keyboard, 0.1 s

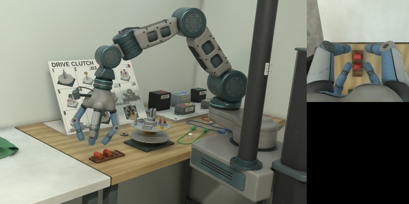R -162 413 1200, -12 99 -12, -3 12 99, 54, tips 0 -36 157, 37 0 158, 0 37 158, -37 0 157. Base. Camera 1315, 2 23 97, 100 -7 0

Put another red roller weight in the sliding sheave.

> f9 x1
